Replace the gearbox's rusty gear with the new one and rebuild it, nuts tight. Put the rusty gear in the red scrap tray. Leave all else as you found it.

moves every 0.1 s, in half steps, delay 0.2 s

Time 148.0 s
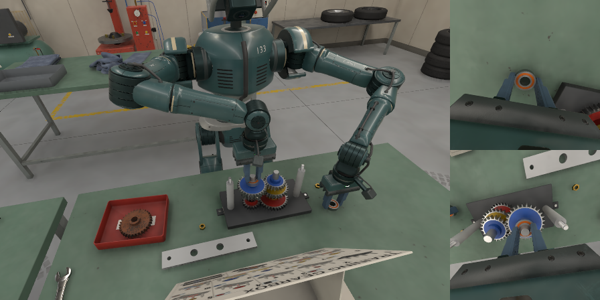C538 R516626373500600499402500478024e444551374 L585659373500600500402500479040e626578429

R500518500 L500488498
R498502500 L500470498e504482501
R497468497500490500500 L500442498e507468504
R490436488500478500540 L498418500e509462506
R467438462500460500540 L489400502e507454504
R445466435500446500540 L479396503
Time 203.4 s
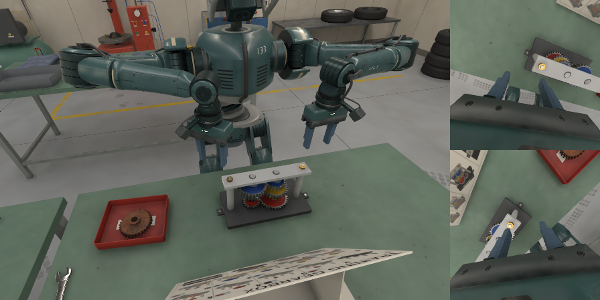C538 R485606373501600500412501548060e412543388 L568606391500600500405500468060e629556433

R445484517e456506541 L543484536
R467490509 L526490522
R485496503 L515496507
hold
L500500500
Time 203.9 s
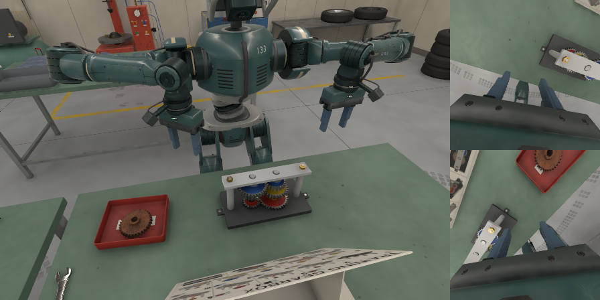C538 R469600378501600500412501547060e396546401 L581600402500600500405500468060e637556450

hold
hold
hold
hold
hold
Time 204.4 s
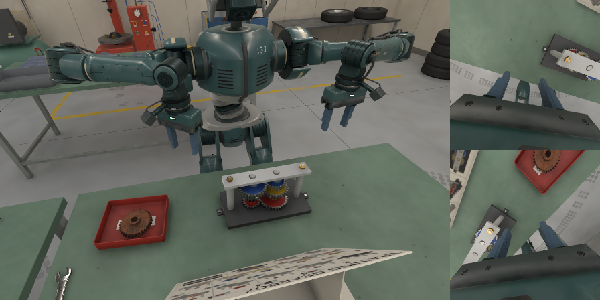C538 R468600378500600500412500547060e396546401 L582600402500600500405500468060e638556450

hold
hold
hold
hold
hold
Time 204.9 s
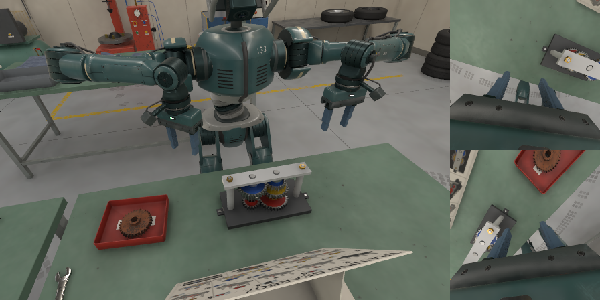C538 R468600378500600500412500547060e396546401 L582600402500600500405500468060e638556450

done
